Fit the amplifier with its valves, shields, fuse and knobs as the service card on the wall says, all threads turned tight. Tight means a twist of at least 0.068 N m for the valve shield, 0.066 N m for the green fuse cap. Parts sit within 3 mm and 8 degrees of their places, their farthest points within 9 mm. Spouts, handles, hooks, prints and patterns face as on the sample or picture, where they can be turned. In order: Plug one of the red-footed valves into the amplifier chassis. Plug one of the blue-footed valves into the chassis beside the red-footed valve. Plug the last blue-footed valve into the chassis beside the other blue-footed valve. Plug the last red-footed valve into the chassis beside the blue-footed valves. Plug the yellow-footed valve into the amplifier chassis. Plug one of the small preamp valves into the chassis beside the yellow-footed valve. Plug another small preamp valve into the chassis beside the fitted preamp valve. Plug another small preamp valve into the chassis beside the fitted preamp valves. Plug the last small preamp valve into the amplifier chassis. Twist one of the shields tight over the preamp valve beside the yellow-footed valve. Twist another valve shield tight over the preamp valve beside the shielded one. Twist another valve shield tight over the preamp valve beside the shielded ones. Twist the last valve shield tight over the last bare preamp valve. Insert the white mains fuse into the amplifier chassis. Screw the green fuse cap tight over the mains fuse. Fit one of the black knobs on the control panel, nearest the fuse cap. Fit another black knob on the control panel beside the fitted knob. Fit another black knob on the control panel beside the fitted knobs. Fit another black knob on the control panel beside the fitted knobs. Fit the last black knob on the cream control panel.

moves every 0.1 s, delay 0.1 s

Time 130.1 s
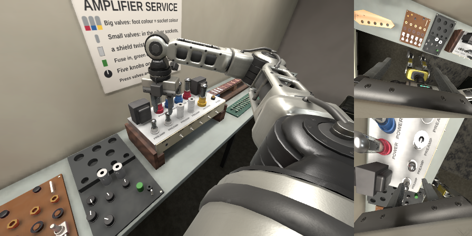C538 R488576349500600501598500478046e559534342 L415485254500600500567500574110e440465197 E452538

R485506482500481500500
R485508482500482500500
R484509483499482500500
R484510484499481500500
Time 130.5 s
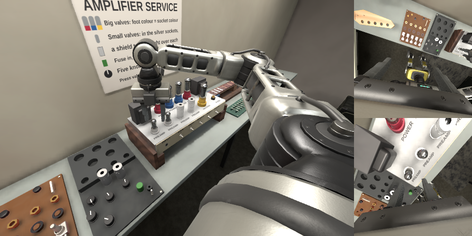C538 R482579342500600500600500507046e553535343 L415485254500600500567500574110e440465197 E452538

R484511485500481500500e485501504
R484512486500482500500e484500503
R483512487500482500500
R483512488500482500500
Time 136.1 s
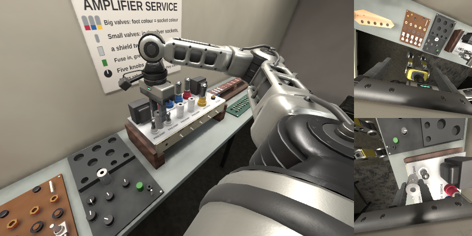C538 R489571344499600499425500566030e560532341 L415485254500600500567500574110e440465197 E452538

R511487535501482500500e505497498
R508491535500483500500
R506499527500487500500
R503506516501491500500
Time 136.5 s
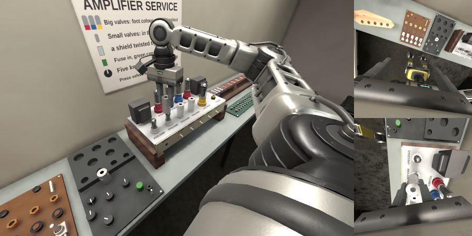C538 R493568357499600499412500547030e561531341 L415484254500600500567500574110e440465197 E452538

R501506507501495500500
hold
hold
hold
hold
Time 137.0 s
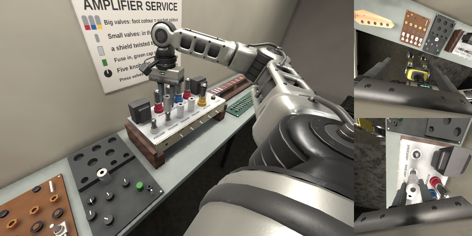C538 R494569359499600499410500543030e562531341 L415484254500600500567500574110e440465197 E452538

R500504500500500499506
R500510500
R500518500
R500524500
R500525500
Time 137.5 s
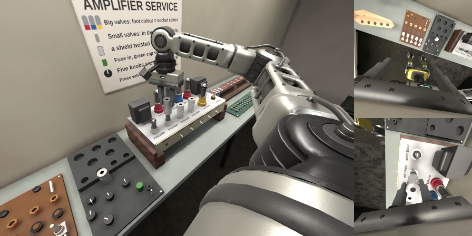C538 R494575359500600500410501543031e562533340 L415484254500600500567500574110e440465197 E452538

R500522500
R500517500
R500512500500502500500
R500506500500515500500
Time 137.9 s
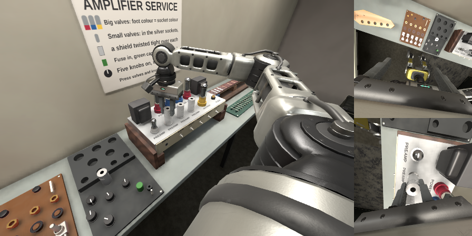C538 R494584359500600499410501543031e563535340 L415484254500600500567500574110e440465197 E452538

R500502500500530500500
R500501500500542500500
R500501500500549500500e501498500
R500501500500552500500
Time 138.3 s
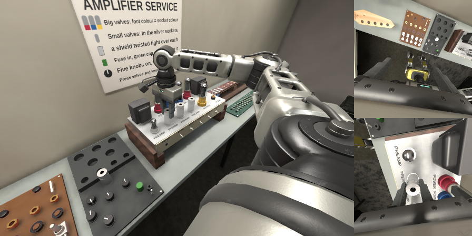C538 R494585359500600500440500580031e563535340 L415485254500600500567500574110e440465197 E452538

R500501500500553500500
R500501500500553500500
R500501500500552500500
R500501500500552500500
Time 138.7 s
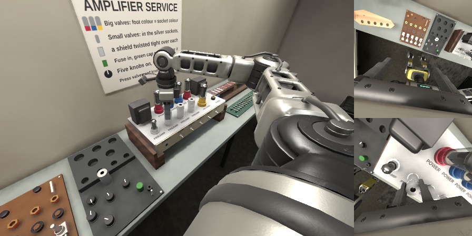C538 R494585359499600500515500599031e563536340 L415485254500600500567500574110e440465196 E452538

R500501500500552500500e501498500
R500501500500552500500
R500501500500553500500
R500501500500553500500
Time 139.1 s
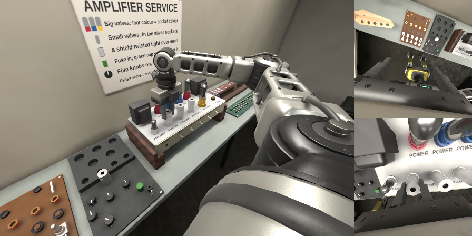C538 R494586359499600500580500560031e563536340 L415486255500600500567500574110e440465196 E452538

R500502500500552500500
R500502500500552500500e500498501
R500502500500552500500
R500501500500553500500
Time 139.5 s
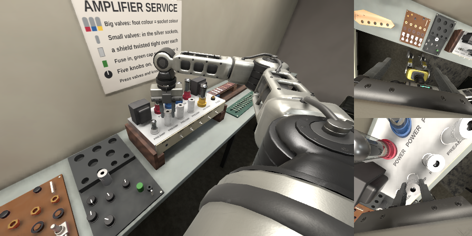C538 R494586359500600501599500485031e563536340 L415485254500600500567500574110e440465196 E452538

R500501500500551500500
R500501500500541500500
R500501500500531501500
R501501501500518500500
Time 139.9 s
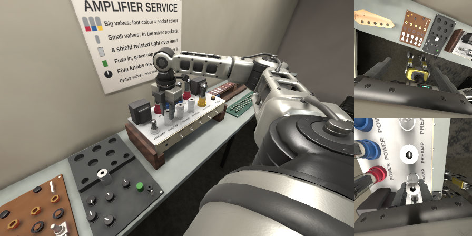C538 R494586359500600501570500428031e563537340 L415485254500600500567500574110e440465196 E452538

R501501501500508500500
hold
hold
R501501500500501500510
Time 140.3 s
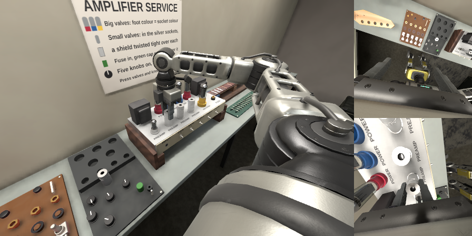C538 R494586359500600500562500422031e563537340 L415485254500600500567500574110e440465196 E452538

hold
R500501501
hold
hold
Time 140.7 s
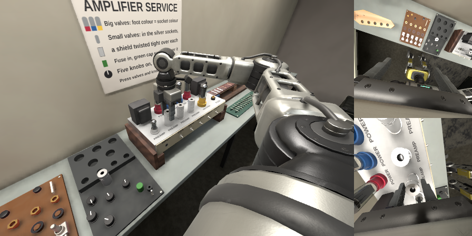C538 R494586359500600500561500421041e563537340 L415485254500600500567500574110e440465196 E452538

hold
R500491500
R500483499
R500477499500498500500
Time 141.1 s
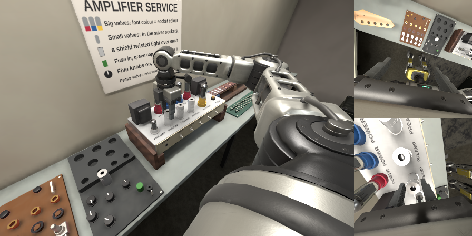C538 R494583359500600501561500421041e563536340 L415485254500600500567500574110e440465196 E452538

R498476497500494500500e496490500
R491482491500489500500
R483491483500484500506
R479501478500482500500
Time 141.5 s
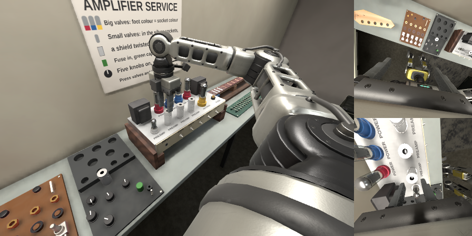C538 R490574355500600501573501431047e560533341 L415485254500600500567500574110e440465197 E452538

R479507476500482500500
R479509477499482500500
R478510478499481500500
R477512478500481500500
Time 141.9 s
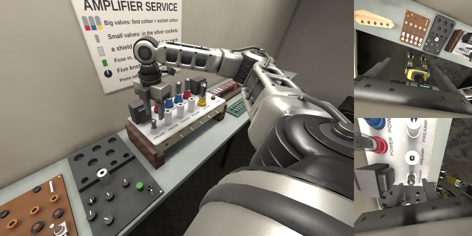C538 R480578345500600500589500454047e552534343 L415485254500600500567500574110e440465197 E452538

R477513479500482500500
R477513480500482500500
R477513481500482500500
R477513482500482500500
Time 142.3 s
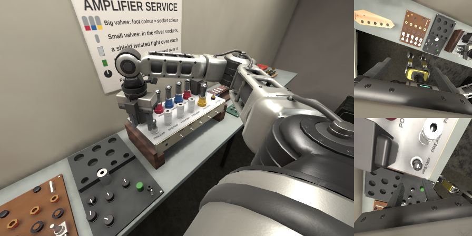C538 R470584336500600500598500481047e542536344 L415485254500600500567500574110e440465197 E452538

R477514482500482500500e475503500
R477514482500482500500e474502499
R476514482500482501500
R476514482499482501500
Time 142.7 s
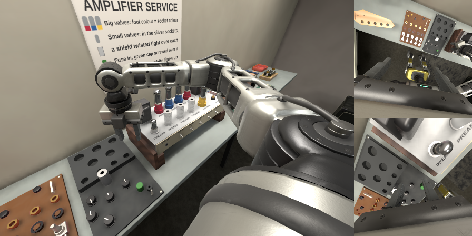C538 R459591328500600500599500511047e530538344 L415485254500600500567500574110e440465197 E452538

R476514482499482500500
R476514483500482500500
R476515483500482500500
R477515483500482500500
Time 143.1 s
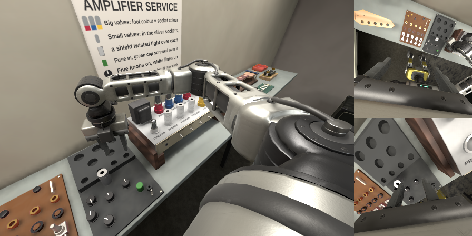C538 R450596321501600500594500535047e518541342 L415485254500600500567500574110e440465197 E452538

R478516483500482501500
R478518484500482501500
R480520486500482500500
R486520490500485500500e483505492
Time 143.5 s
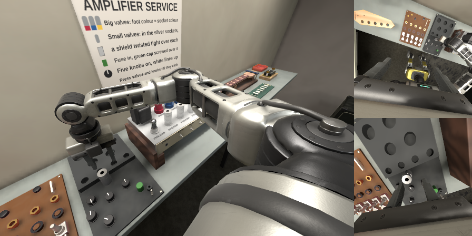C538 R440604314500600500581500559047e508545338 L415485254500600500567500574110e440465197 E452538

R493517494500489500500
R497509498500494501500
hold
R500500500
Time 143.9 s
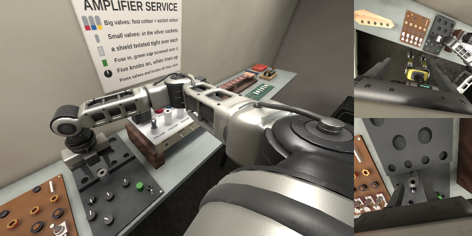C538 R438609313500600500574500567047e506546336 L415485254500600500567500574110e440465197 E452538

R500500500500500500500
R500501500
R500507500
R500514500
R500518500
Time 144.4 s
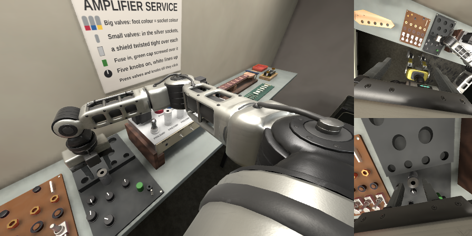C538 R438612313500600500574500567047e506548336 L415485254500600500567500574110e440465197 E452538

R500517500
R500513500
R500507500
R500503500
